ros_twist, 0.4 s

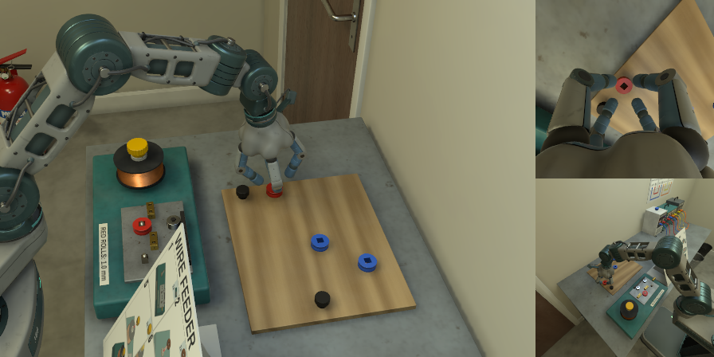R 636 272 64, 18 6 -98, -3 -100 -6, 43, tips 0 -31 157, 31 0 158, 0 31 157, -31 0 157. Base. Camera 397 -698 959, 17 72 -67, 98 -21 2

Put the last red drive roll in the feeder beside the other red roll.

twist: {linear: {x: 0.006, y: 0.001, z: -0.040}, angular: {x: -0.11, y: 0.37, z: 0.00}}
gripper: {position: 0.043}
thumb: {thumb_x: 0.000, thumb_y: 0.000, thumb_z: 0.000}
index: {index_x: 0.000, index_y: 0.000, index_z: 0.000}
middle: {middle_x: 0.000, middle_y: 0.000, middle_z: 0.000}
ring: {ring_x: 0.000, ring_y: 0.000, ring_z: 0.000}
cmd_vel: {linear: {x: 0.000, y: 0.000}, angular: {z: 0.000}}
